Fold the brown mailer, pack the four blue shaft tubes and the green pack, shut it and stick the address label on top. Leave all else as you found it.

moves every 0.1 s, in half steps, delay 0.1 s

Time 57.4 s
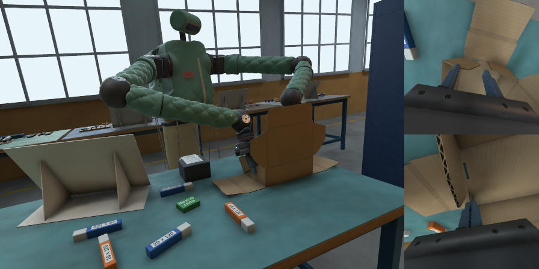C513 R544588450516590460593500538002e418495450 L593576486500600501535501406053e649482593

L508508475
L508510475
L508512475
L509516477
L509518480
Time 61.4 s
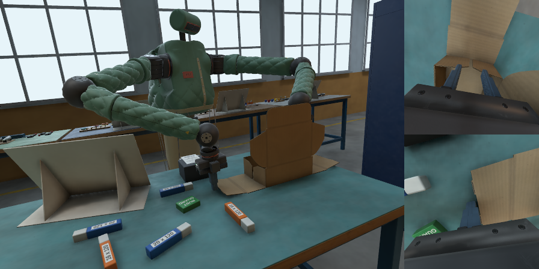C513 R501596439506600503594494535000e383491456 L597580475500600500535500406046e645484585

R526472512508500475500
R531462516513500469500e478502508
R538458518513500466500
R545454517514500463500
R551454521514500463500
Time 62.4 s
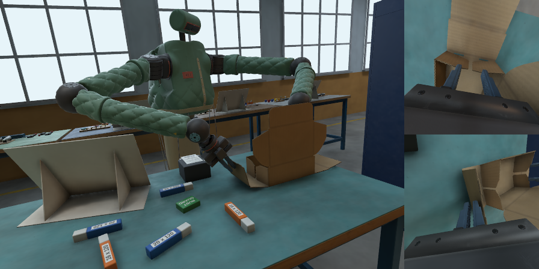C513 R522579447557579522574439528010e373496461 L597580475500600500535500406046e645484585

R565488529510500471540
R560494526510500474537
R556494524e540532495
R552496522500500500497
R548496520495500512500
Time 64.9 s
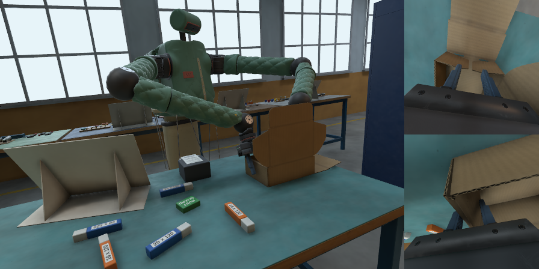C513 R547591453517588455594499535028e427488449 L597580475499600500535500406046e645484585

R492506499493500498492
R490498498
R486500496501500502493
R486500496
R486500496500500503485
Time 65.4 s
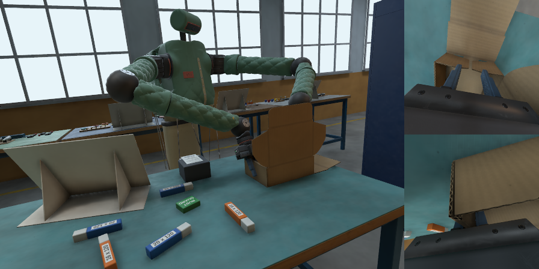C513 R546592453520585451593499536015e426490449 L597580475499600500535500406046e645484585

R486500493
R491500495
hold
hold
R493504498 L497488505
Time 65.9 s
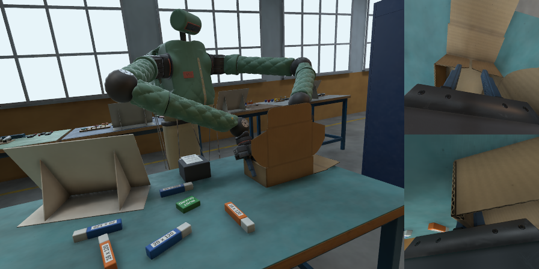C513 R544592452519585451593500536009e424490449 L597580475499600500535500406046e645484585

R493508498 L497462505502498499500
R493512498500502500500 L505452506500490500500
R494516499 L518462509500480500500
L526478512500470500500
R496518501 L530490512500466500493e504502507
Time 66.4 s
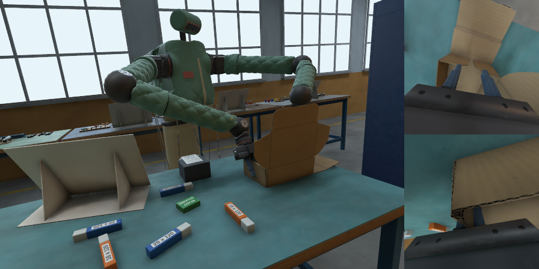C513 R544592452519585450593500536009e424490449 L599572476500600500544500410047e647481588

L534496513500464500500e506502513
L535496515500464500488e506504513
L534494513500464500500e505506512
L534494513500462500494e505506512
L534496513500464500500
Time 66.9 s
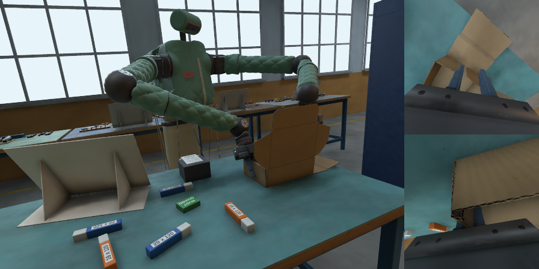C513 R544592452519585450594500535009e424490449 L609571480499600500571500430029e650480594

L533498515502464499495
L533498515502462499500
L533500515500464500496
L533504515500464500500
L531508513499464498496e501506504
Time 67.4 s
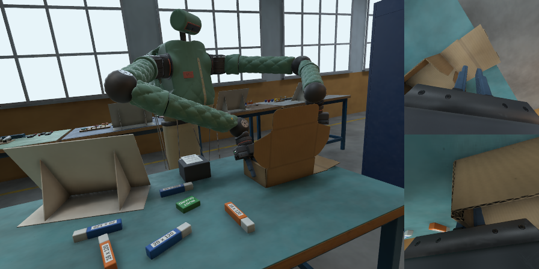C513 R544592452519585450594500535009e424490449 L618572483499600500591501458020e652481600

L531512513499464498500
L533514515500464500496
L533520515500464500500
L531522513500464500497
L530524512500464500500
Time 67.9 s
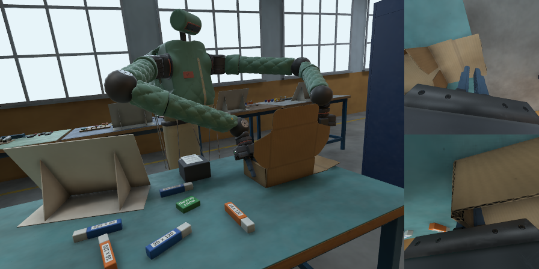C513 R544592452519585450594500535009e424490449 L627576487500600500599500490007e654483605

L530526512500464500500
L530528514500464500500
L530528514500462500493e496516495
L529526513500462500500
L526524510499466498500
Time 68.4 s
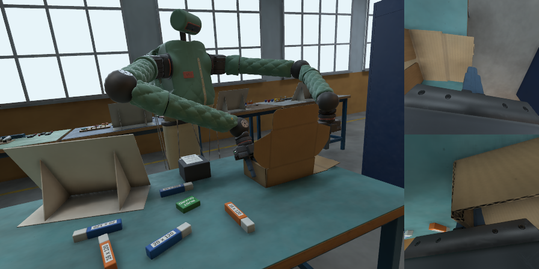C513 R544592452519585450594500535009e424490449 L635584490499600500597501523000e654486608

L516514507499480498500
hold
hold
hold
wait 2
L497496500
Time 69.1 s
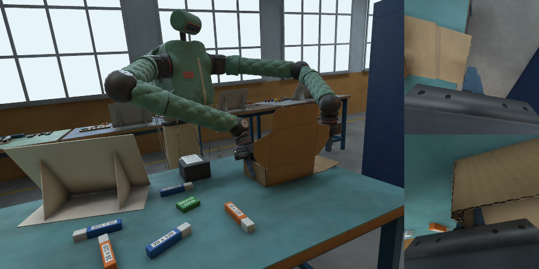C513 R544592452519585451594500535009e424490449 L638587491500600499594500535000e654488610

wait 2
L496498501
hold
L497502500
L499520498500500503500
L500542500499498506500
L497546500498498507500
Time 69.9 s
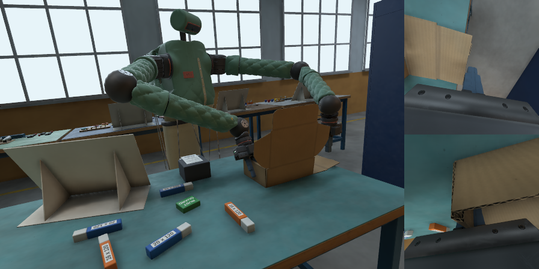C513 R544592452519585451594500535009e424490449 L638589491499600499594501535000e654489609

L494536499498500507500
L486510496495500509500
L478490495494500515500
L472470492491500523500e499508506
L466462487487500531500e499512508
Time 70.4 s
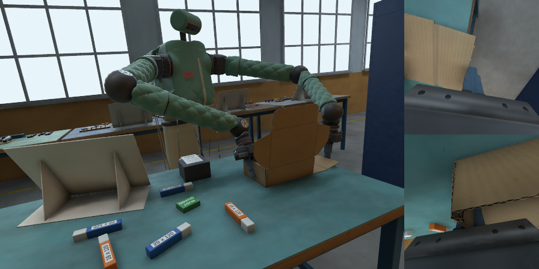C513 R544592452519585451594500535009e424490449 L637595490490599496593510536000e653495611

L458458483485500535500e498520510
L449460482486500537500e495526507
R500514500 L441462479486500537500
L440460477485500535514
L442462480485500535509
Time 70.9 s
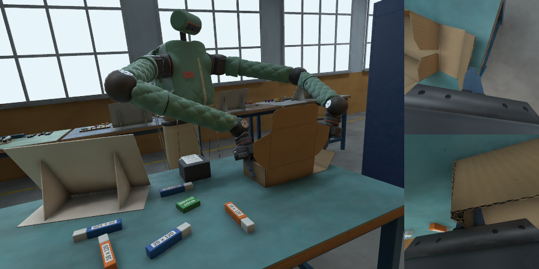C513 R544593452519585451594500535009e424490449 L627585486461591486585541533000e654497616

L439468480485500535537
L438476478487500534500
L433480475488500533540e480544482
L434486476490500529536e479542478
L434492476491500523527e478542477
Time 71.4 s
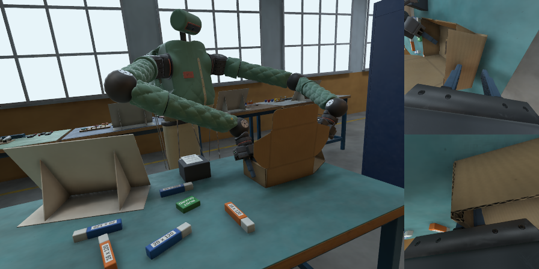C513 R544593452518585451593500535009e424490449 L612578481437573476569568526053e651506617

L441496479495500512500e481530474
L448496483498500501496e487512469
L453498484504500489500
L457502486508500478490
L466502489510500471500
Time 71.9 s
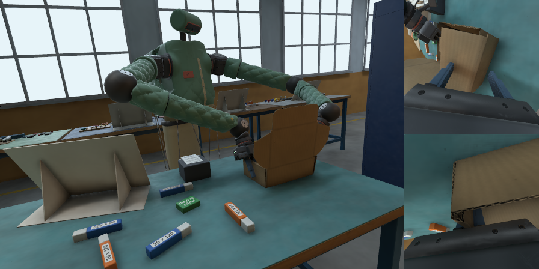C513 R544593452519585451593500536009e424490449 L598577475431568473563574524076e649510613

L472502492513500469495
L481502492513500466500
L489504496515500465493e492454439
L493504498515500465500e490454441
L494504499514500463500
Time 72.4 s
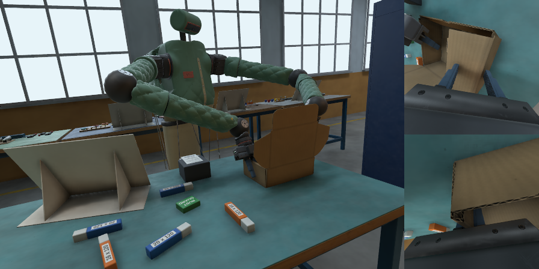C513 R544593452519585451593500536009e424490449 L592578473453586482581550531058e649499602

L496506501509500464500
L496506501508500462496
L497506500505500462500
L497508497501498463500
L497514497494498464500e482482456
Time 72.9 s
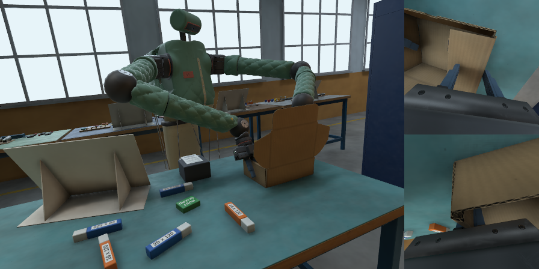C513 R544593452519585451593500536009e424490449 L591580473484598489592519534054e647488590

L500520497489498468496e485488466
L503526497478498474500
L503532495469498481491
L507532496464500488500
L503536497466502489490
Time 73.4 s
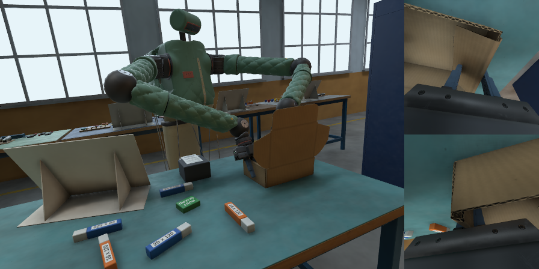C513 R544593452518585451594500535009e424490449 L593584471511596475593499536043e646486587

L506538498466500489493
L500538497470500491494e498548520
L501528502481500495500
L506510501490500498485
L504500505
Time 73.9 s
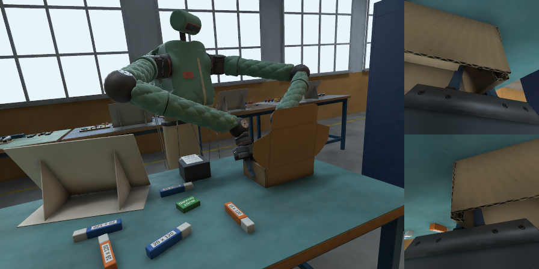C513 R543593452518585451594500535009e424490449 L595592470519585451593499536030e647494595

L501500504500500500490
L504500505501500502490
L501502504501500502493
L503502503502500499494
L501502502502500499495
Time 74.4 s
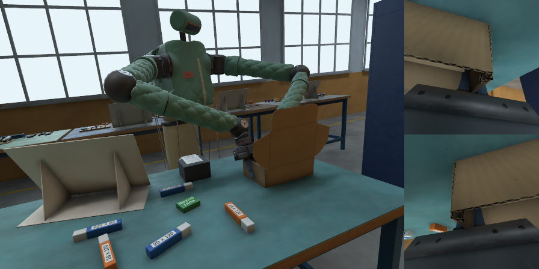C513 R543593452518585451594500535009e424490449 L597592471519585450593500536009e648494597

hold
hold
R504514499499500498507 L501510502501500502507
R507516499 L501518502
R507520499499498498500e515514503 L501524502
R507522499e518514503 L501526502
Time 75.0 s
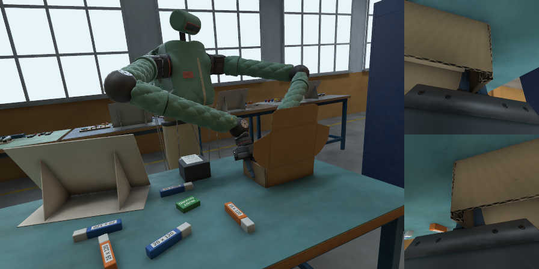C513 R543593452518585451594500535009e424490449 L597592471519585450594500535009e648495597

R506526498e515514503 L501528502500500500507
R506528498499498498507 L501530502
R507530499 L501530502
R507532499 L503532500
R506534498 L502534499
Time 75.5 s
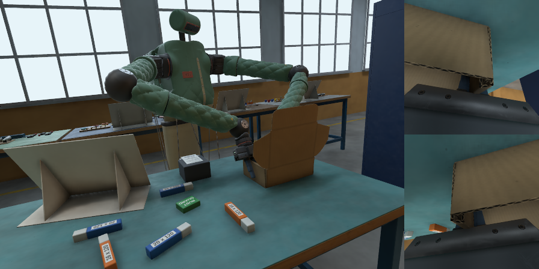C513 R543593452518586452593500535010e425490449 L597593472519585451593500535010e648495596

R506536498497500497516 L502536499497500500516
hold
R505532496492500499504 L506532498493500495504
R498532491486500509500 L513530500496500485500
R494532489484502518500 L517532502499500477500e486518480
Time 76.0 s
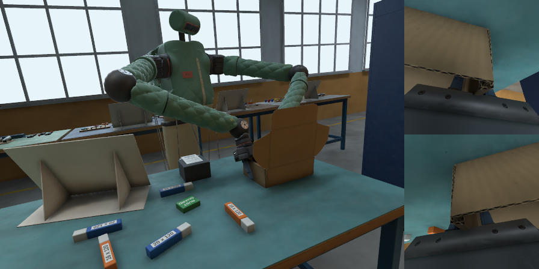C513 R544594452519587454593499537030e425490449 L597594472518587453594500535030e647495595

R494534489483502517500 L517532502498500481500e488516482
L512534498
R501534492 L509534498492500494500
hold
hold
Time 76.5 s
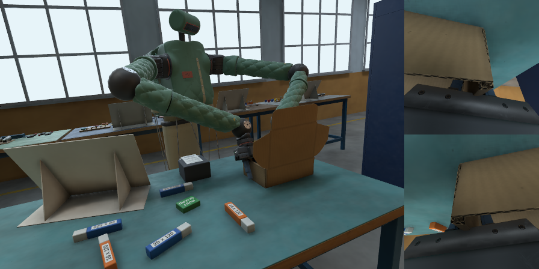C513 R542594452512587452592508538030e429489449 L598594472525587457593491535030e646494592

hold
R501514492 L509512498
R501494492 L509492498
R501474492492504499500e506486498 L507472499493498495500
R499458498498504501500 L503456503500498500500
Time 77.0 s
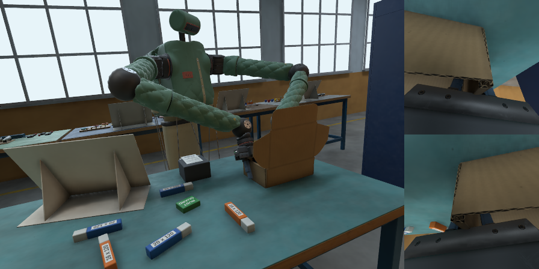C513 R543594451511587451592509537030e428489449 L599594472525586456593490535030e647494593

R496442511511502501500 L494444508509500508500e504462492
R495436519525502503506 L489436515520500515506
R496440517534502503500 L487438513526498520500
R500446513537502504500 L488446510531498521500
R503450510538502505500e497476497 L489450506531498521500
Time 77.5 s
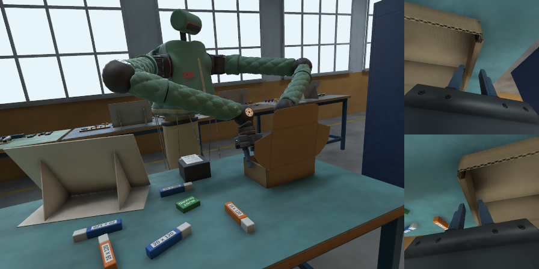C513 R543581453508593465593505536030e424481447 L598581474518593468593494535036e649483593

R503452510535502505500 L491452505531498521500
R502468509523502502500 L493468504520500515500e490486475
R499486506 L495484504
hold
hold
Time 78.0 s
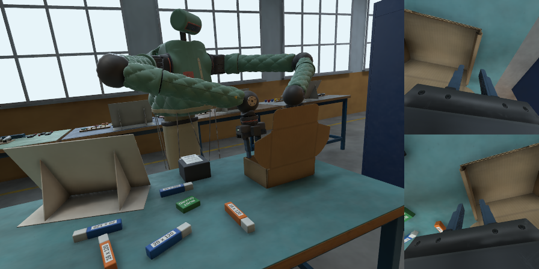C513 R543572454505599487593499535036e421476447 L596571474505599487594500535036e648477590

hold
hold
hold
hold
R498500501 L500500503
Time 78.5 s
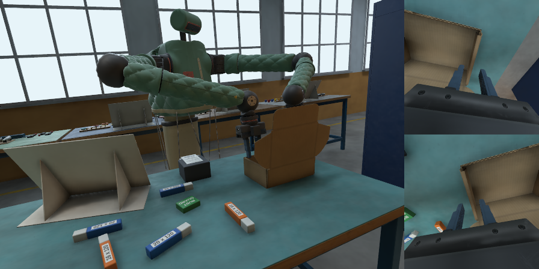C513 R543572454505599487594499535036e421476447 L596572475505599487594500535036e648477590

hold
L500500503
hold
hold
hold
R460500483503512500500
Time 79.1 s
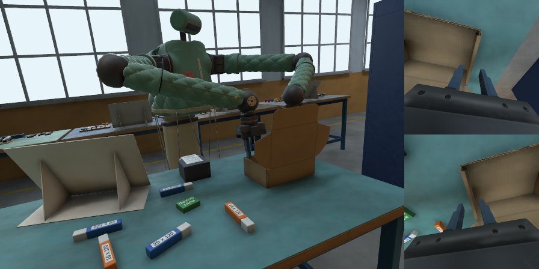C513 R543572454505599487594499535036e421476447 L597572475505599487594500535036e648477590

R420498465503524500508 L500498503
R399498456504532499500e415504507
R402498453503532497500e422500509
R409498445503532500500e431498510
R416500439503532500500e442504511
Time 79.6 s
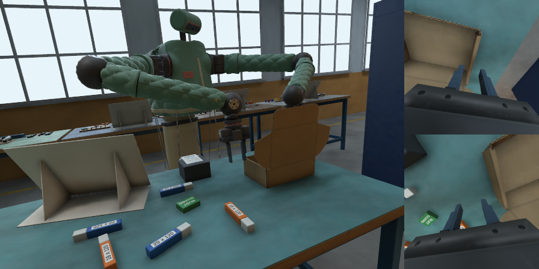C513 R523572444504599489599498513044e403475449 L596572475505599487594500535036e648477590

R426500429504532499500e448506512
R431500422504532499500e455506511
R438498421503532500500e472502507
R437496417503532500500
R441496419503530500500
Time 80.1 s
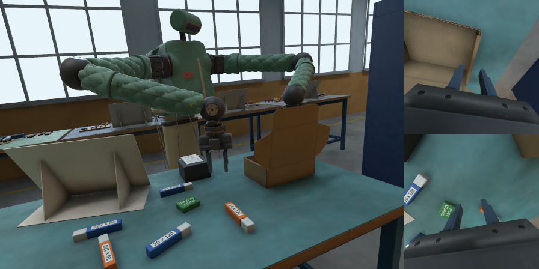C513 R504573424501600492599498483044e387475452 L596572475505599487594500535036e648477590

R438498419504530499500
R441500419503532497500e494504502
R439498416502532499500
R441496419503530500500
R438498419503532500500
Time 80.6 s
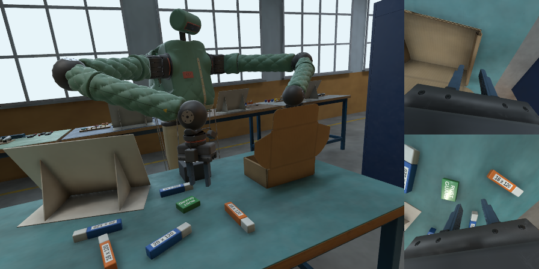C513 R487573401500600496590498456044e379475455 L596572475505599487594500535036e648477590

R441498419503532500500
R437498417503532500500e515508496
R440498417502532499500e521508494
R445504424502530499500e531514490
R461536449503520500500
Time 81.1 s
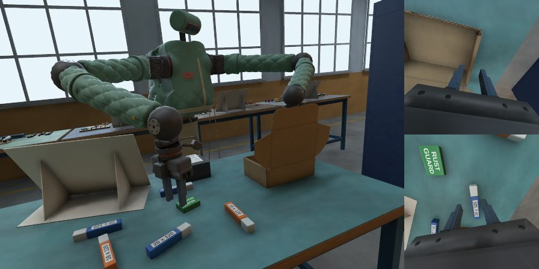C513 R472573379500600499573499432044e377476456 L596572475505599487594500535036e648477590

R478560474500510500500
R494548492
R500514500
hold
hold
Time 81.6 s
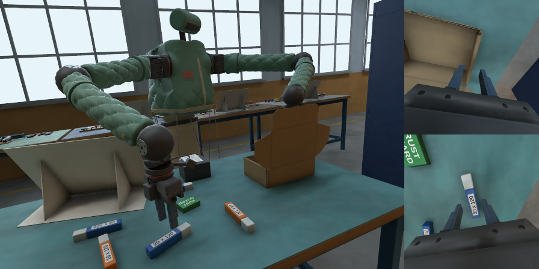C513 R467583373501600500568500427044e380481455 L596572474505599487594500535036e648477590

hold
hold
R501496502
R503494503
hold
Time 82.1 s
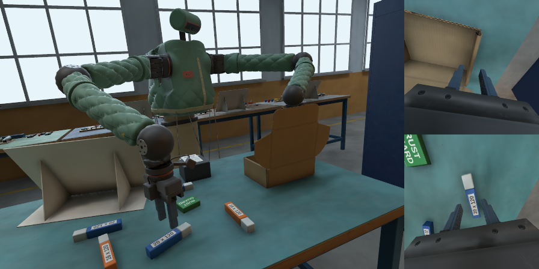C513 R467583373501600500568499427044e380481455 L596572475505599487594500535036e648477590

hold
hold
R500522500500502500500
R502546499
R500554500e544534490
R501542502
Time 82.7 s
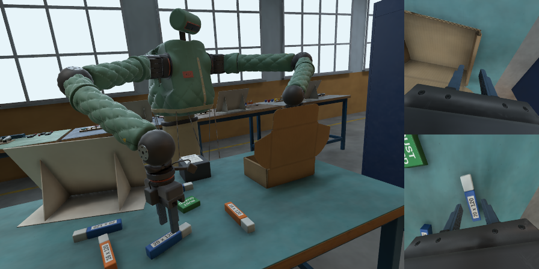C513 R468588373501600500568500426044e382483455 L596572475505599487594500535036e648477590

R500530503
R501524504
R500512503
hold
hold
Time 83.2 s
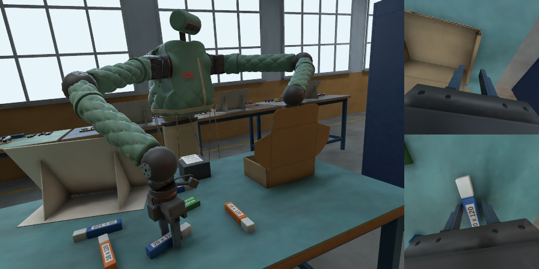C513 R468597373501600500568500426044e385487454 L596572475505599487594500535036e648477590

R500496503500500500460
R500496503500500500460
R500496503500500500460
R500496503500500500471
R501492504
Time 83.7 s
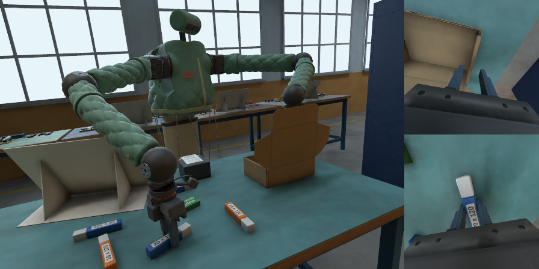C513 R468597373501600500568500426026e385487454 L596572475505599487594500535036e648477590

R501478504
R501458502
R501432502e508478494
R500410503
R500398503
